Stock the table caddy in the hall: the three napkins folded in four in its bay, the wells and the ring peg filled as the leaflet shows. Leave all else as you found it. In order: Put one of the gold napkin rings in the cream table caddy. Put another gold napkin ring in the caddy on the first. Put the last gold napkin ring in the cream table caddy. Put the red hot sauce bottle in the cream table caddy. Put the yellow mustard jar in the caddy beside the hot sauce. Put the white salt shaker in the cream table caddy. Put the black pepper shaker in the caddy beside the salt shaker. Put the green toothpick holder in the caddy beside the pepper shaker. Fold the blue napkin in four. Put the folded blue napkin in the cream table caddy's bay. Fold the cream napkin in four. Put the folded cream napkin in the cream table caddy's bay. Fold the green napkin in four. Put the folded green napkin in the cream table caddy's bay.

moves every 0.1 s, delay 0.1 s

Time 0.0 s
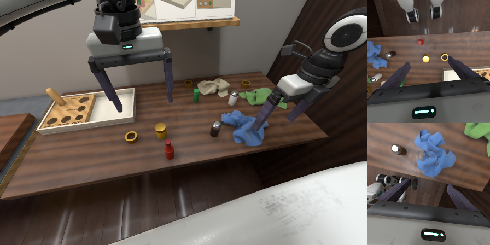C551 R575587316500600500596500527128e617487262 L473564317500600500404500473128e413513275 E484551

hold
E501490
E502465
E503432
E505404
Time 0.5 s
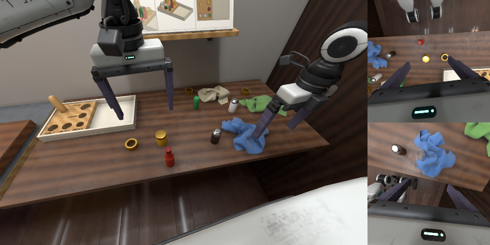C544 R576590314500600500596500526128e617490260 L474567315500600500404500473128e413516274 E484544

E506390
E506396
E504421
hold
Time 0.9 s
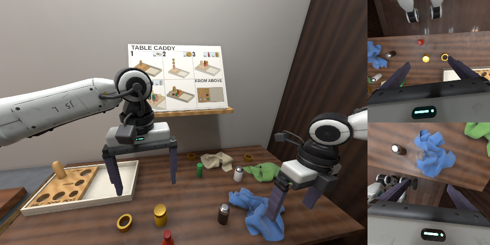C521 R578600309500600500597500524128e618501254 L476578313500600500403500475128e414527273 E485521

hold
hold
hold
hold
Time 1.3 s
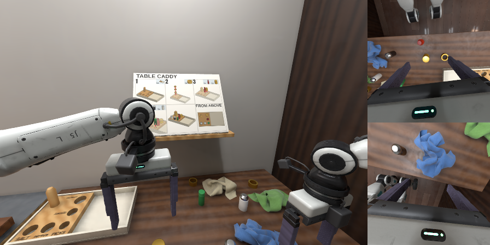C514 R578603309500600500597500524128e618504254 L476580313500600500403500476128e414530273 E486514

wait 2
L499501500500498499500
L499502500500495498496
L498503500500491497500
L497503500501488496494
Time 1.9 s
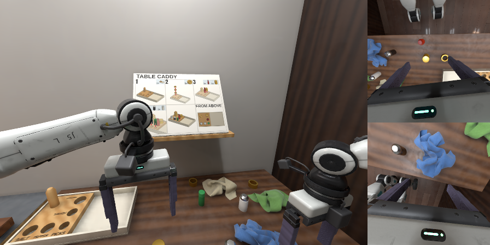C514 R578603309500600500597500524128e618504254 L476581313502600500404502471128e413530273 E486514

L496504500501486496500
L496505501500484495500
L496505501500484495500
L496505501501484495500
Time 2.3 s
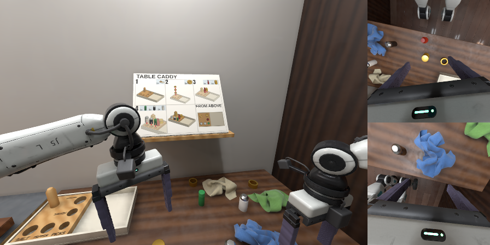C514 R578603309500600500597500524128e618504254 L474583313509600502414509450128e408532271 E486514

L496505500501484495500
L496505500500485495495
L496505501500485495500
L496505502500484495500
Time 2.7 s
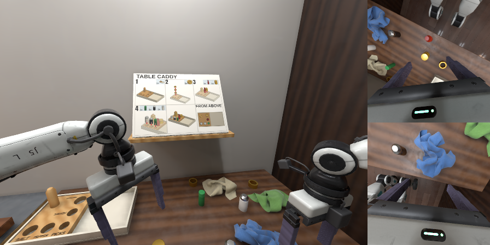C514 R578603309500600500597500524128e618504254 L472585313515599506430515431117e402535268 E486514

L496504501501484495500
L496504501501484495496
L496504501500485495500
L496505501500485495500
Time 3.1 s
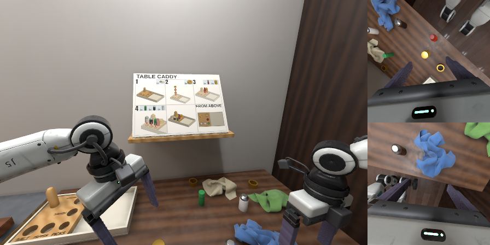C514 R578603309500600500597500524128e618504254 L471587314521597512450521416113e396537265 E486514

L495505501501484495500
L495505501501484495496
L495504501501485495500
L495504502500485495500
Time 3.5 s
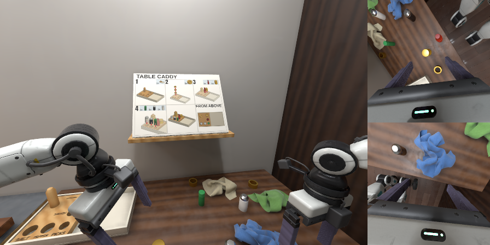C514 R578603309500600500597500524128e618504254 L468589314525595518474525407109e391539261 E486514

L495505502500484495500
L496505501501484495496e491500491
L495504501501485495500
L495504502501485495500
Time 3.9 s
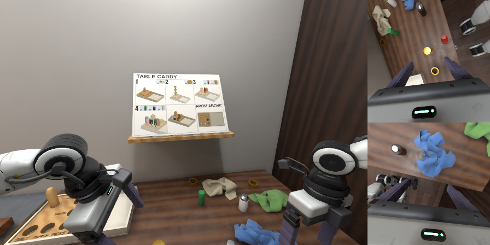C514 R578603309500600500597500524128e618504254 L466591315527593525499527404105e387541258 E486514

L495505501500484495500
L495504501500484495496
L494504501501484495500
L494505502501485495500
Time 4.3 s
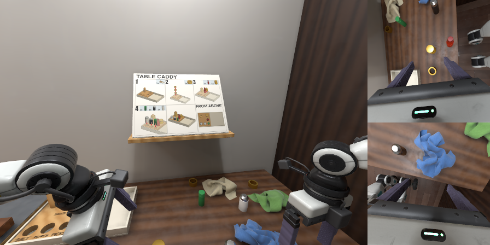C514 R578603309500600500597500524128e618504254 L464593316527591533525526407101e383542254 E486514

L495505502500485495500
L495504501500484495496
L494504501501484495500
L494505501501485495500
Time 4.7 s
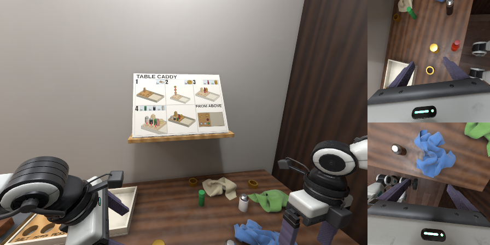C514 R578603309500600500597500524128e618504254 L461595316525588540549524416097e381544251 E486514

L494505501500484495500
L494504502500484495497
L494504502501484495500
L494505501501485496500
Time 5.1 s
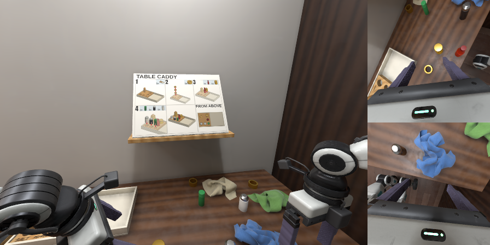C514 R578603309500600500597500524128e618504254 L459597317521586546570520431094e379546249 E486514

L493505501501485496500e500500499
L494505501500484495496
L494504501501484495500
L494504501501484495500
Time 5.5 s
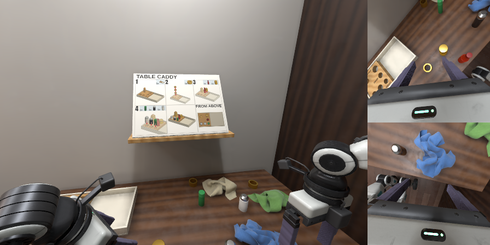C514 R578603309500600500597500524128e618504254 L456600317515584551585515450090e379547249 E486514

L493504501500484495500
L493505501500484495496
L494505500501485495500
L494505500501485495500
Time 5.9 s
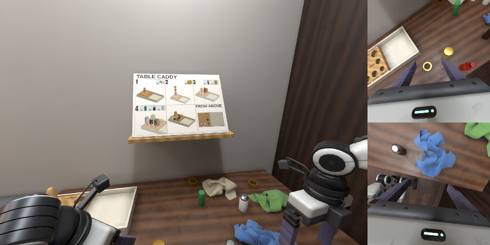C514 R578603309500600500597500524128e618504254 L453602318509583555596508473086e379550249 E486514

L494504500501485496500
L494504500500486496500
L496503501500490497500
L497502501500494498500
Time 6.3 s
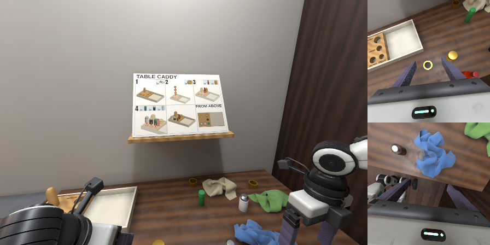C514 R578603309500600500597500524128e618504254 L450603318502582557600501494086e380552250 E486514

hold
L499500500500499500500
hold
hold
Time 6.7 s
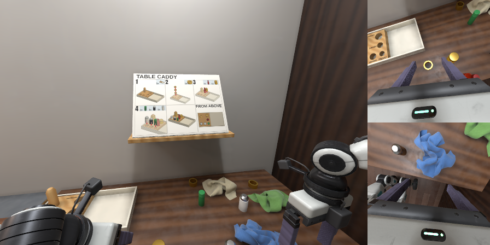C514 R578603309500600500597500524128e618504254 L450604318501582557600500498086e380553250 E486514

L500506501e500500500
L499513502e499502499
L497523503
L497532505
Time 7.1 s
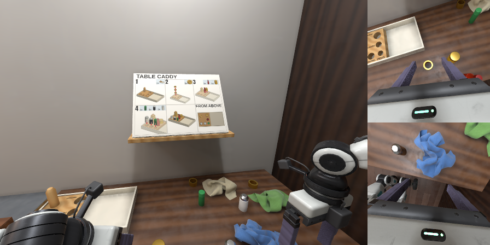C514 R578603309500600500597500524128e618504254 L450607319501582557600500498086e380553250 E486514

L496538506
L496540507
L496538507
L497534505501501500500
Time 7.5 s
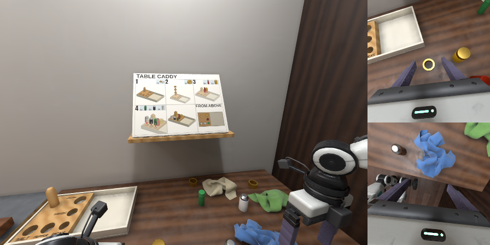C514 R578603309500600500597500524128e618504254 L448624322501582557600500498086e380561249 E486514

L497525504e501509498
L498516502
L499507501
L500503500
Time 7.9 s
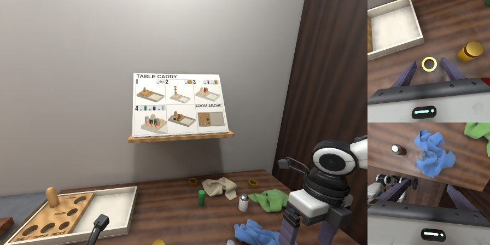C514 R578603309500600500597500524128e618504254 L447634323501582558600500497086e381566249 E486514

hold
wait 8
L500501500
L500503500
L500504500
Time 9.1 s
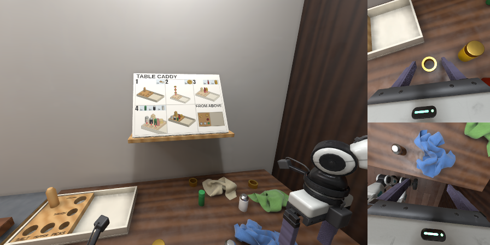C514 R578603309500600500597500524128e618504254 L447635323501582558600500497086e381567249 E486514

L500504500500499500500
L500504500
L500504500
L500504500
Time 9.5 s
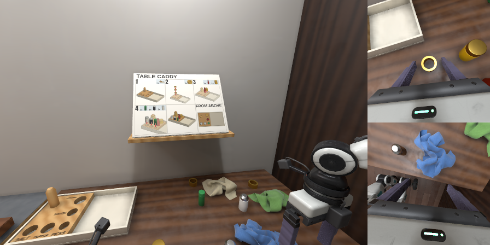C514 R578603309500600500597500524128e618504254 L447637323501582558600500498086e381568249 E486514

L501505500
L501505500
L500500500
hold
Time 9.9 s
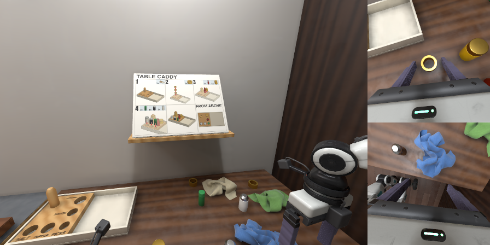C514 R578603309500600500597500524128e618504254 L447638323501581558600500498085e382568249 E486514

hold
hold
hold
hold
L500500500500500500470
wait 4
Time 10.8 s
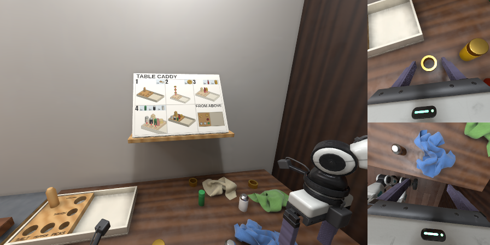C514 R578603309500600500597500524128e618504254 L447637323501582558600500498080e382568249 E486514

hold
L500500500500500500474
hold
hold
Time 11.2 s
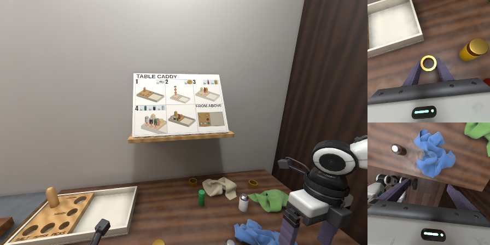C514 R578603309500600500597500524128e618504254 L447637323501582558600500498049e382568249 E486514

hold
L501499500
hold
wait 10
L500494500
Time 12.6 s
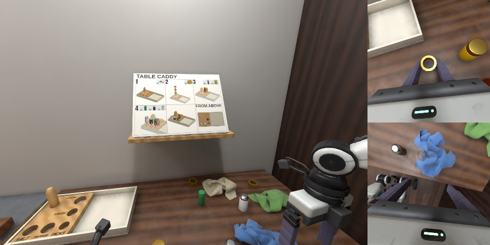C514 R578603309500600500597500524128e618504254 L447637323501582558600500498049e382568249 E486514

L499486500
L499475500499500500500
L498467501
L491467504500498500500
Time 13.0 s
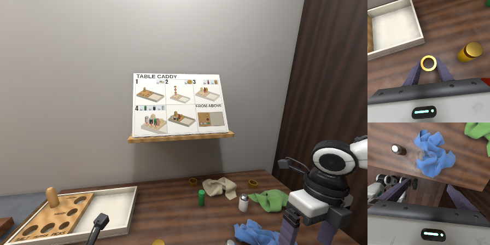C514 R578603309500600500597500524128e618504254 L447631323501582557600500498049e381565249 E486514

L482471507500495500500
L473478511500493500500e492484493
L465485515500491500500
L460489516500490500500
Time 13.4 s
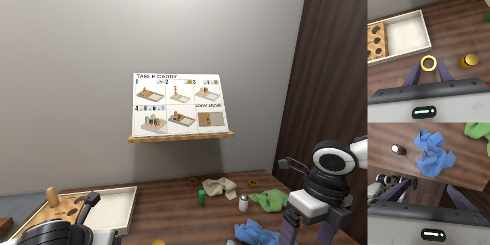C514 R578603309500600500597500524128e618504254 L439618326497582557600500505049e378558247 E486514

L458489516500490500500
L458489517500489500500
L459490517500489501500
L459491516501490501500
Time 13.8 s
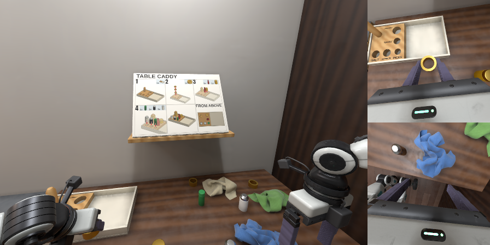C514 R578603309500600500597500524128e618504254 L421613334489582556598499520049e375556243 E486514

L459490516501490500500
L458489516500489500500e500492501
L458489516500489501500
L459490516500490501500
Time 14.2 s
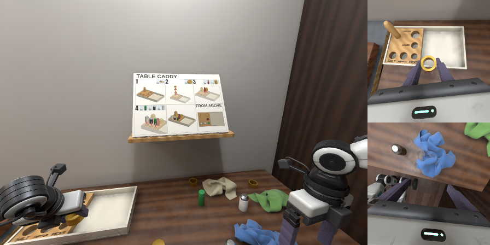C514 R578603309500600500597500524128e618504254 L401608342479582552593500538049e375553243 E486514

L459490516501490500500
L459489516501489500500
L460489516500489501500
L462490515500490501500
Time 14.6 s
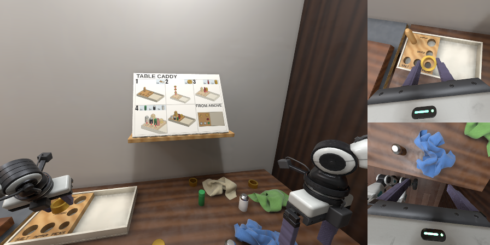C514 R578603309500600500597500524128e618504254 L384604348472582549586499551049e376552245 E486514

L465491513501491501500
L474493509501493501500
L484496506500496501500
L493498503
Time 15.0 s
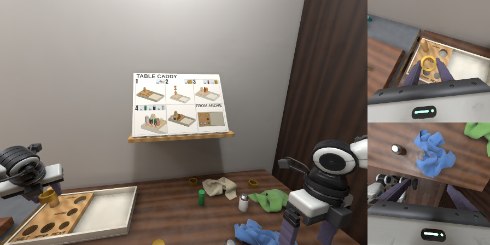C514 R578603309500600500597500524128e618504254 L370601354465582545579500562049e380550250 E486514

L498499501
L500499500501500500500
L500500500
hold
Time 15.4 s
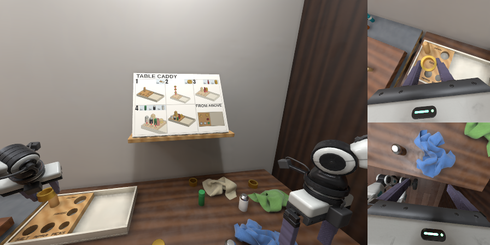C514 R578603309500600500597500524128e618504254 L368600355464582545578500563049e380550251 E486514

hold
hold
L499500499
B500500499
R501500499 L499500499 B500500498
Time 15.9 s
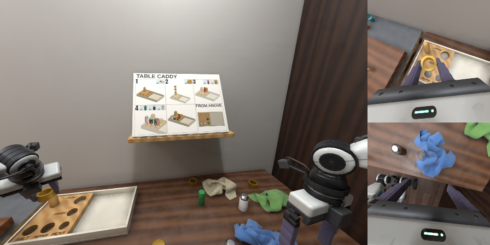C514 R578603309500600500597500524128e618504254 L367600355464582545578500563049e380550250 E486514

L499500499 B500500497
R502500499 L498500498500499500500 B500500496
R502500499500501500500 L497500497 B500500495
L496500496 B500500494
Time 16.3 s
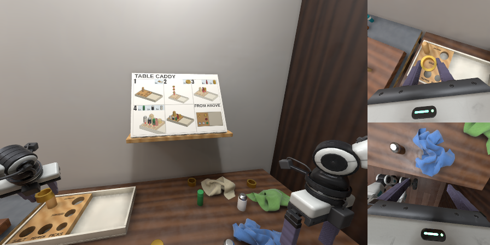C514 R579603308500600500597500524128e618504253 L367600354464582544577500563049e380550250 E486514

R501500499 L495499495500499500500 B500500493
R502500498 L495499494 B500500492
R502500498 L494500494500498500500 B500500491
R502500499500501500500 L492500492 B500500490
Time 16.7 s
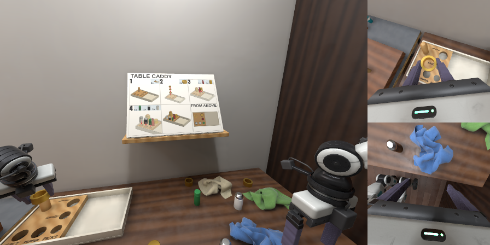C514 R579603308500600500597500523128e619504253 L364600352463582544577500564049e378550248 E486514

R502500499 L491500491499498500500 B500500489
L490500490499498500500 B500500488
R502500499 L489499490500498500500 B500500487
R502500499 L489500488500498500500 B500500486
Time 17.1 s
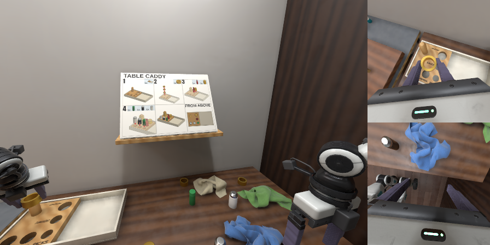C514 R580603307500600500597500522128e619504252 L360600348462582542574500567049e376550245 E486514

R501500499500501500500 L488500487500497500500 B500500485
R501500499 L487500486500497500500 B500500484
R501500499 L486500485500497500500e493497488 B500500484
R501500499 L486500484500497500500e493496486 B500500483
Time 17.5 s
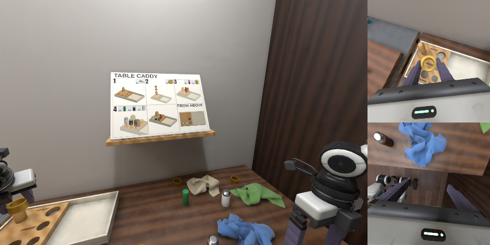C514 R581603307500600500598500521128e619504251 L354600342460582541572500570049e373550239 E486514

R501500499 L485500482500497500500 B500500482
R501500499 L484500481500497500500 B500500482
R501500499 L484500481500496500500 B500500481
R501500499 L484500480500496500500 B500500480
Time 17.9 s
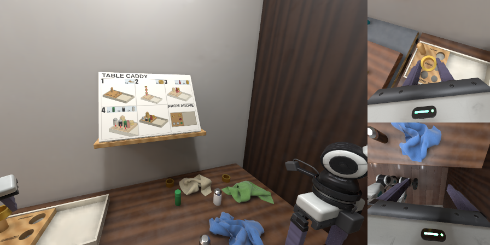C514 R581603307500600500598500521128e619504251 L348601334458582539568500573049e370550233 E486514

R502500499500501500500 L484500479499496500500 B500500480
L484500478500496500500 B500500479
L484500477500496500500 B500500478
R501500499 L483500476500496500500 B500500478
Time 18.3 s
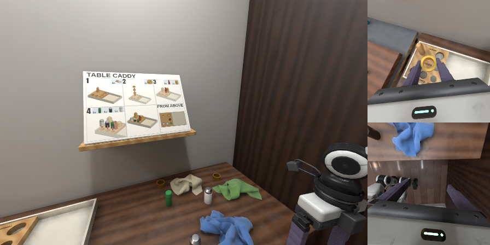C514 R582603306500600500598500520128e619504250 L340601324456582536563500577049e367550225 E486514

L483500475500496500500 B500500478
L483500474500495500500 B500500478
L483499474499495500500 B500500477
R501500499 L484499474499495500500 B500500476
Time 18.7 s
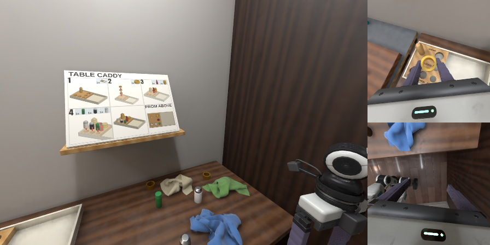C514 R582603306500600500598500521128e620504250 L333601313453582533558500581049e365550215 E486514

L484500473500495500500 B500500476
L484500471500496500500 B500500476
L484500470500496499500 B500500476
R501500500500501500500 L485500470500495499500 B500500476
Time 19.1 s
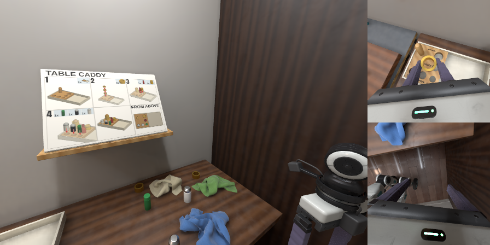C514 R582603306500600500598500521128e620504250 L326600301451582530553500585049e364550206 E486514

L486500470500495500500 B500500475
L486500469500495500500 B500500475
R500500499 L486500469499495500500 B500500476
L487500468499495500500 B500500476
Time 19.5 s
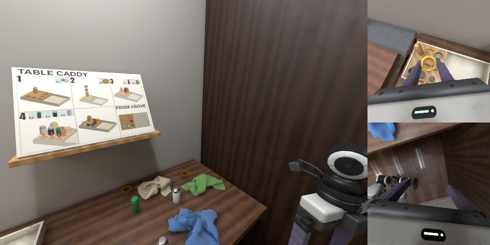C514 R582603306499600500598501520128e620504249 L319601287450582526546500589049e365550195 E486514

R500500500 L487500468500495500500 B500500475
L488500468500495500500 B500500475
L489500468500495500500 B500500476
L489500468500495500500 B500500476
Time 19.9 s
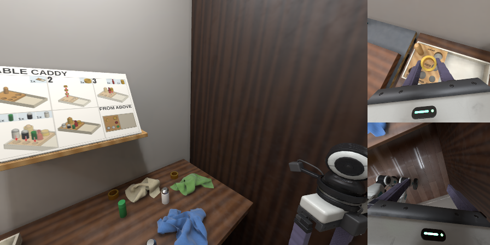C514 R582603306499600500598500520128e620504249 L313601273448582522539500592049e366549185 E486514

R499500500 L490499468500495500500e506500478 B500500476
Re497497502 L491500468500495500500e507502479 B500500477
L491500467500495500500 B500500477
R500500501 L492500468500495500500 B500500477
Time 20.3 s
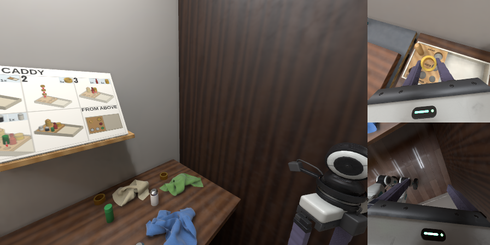C514 R582603306499600500598500520128e619504249 L309601258446582518532500595049e369549175 E486514

L493500469499495500500 B500500478
L494500469499496500500 B500500478
R499500500 L494500469500496500500 B500500478
R499499500500499500500 L494500470500495500500 B500500479
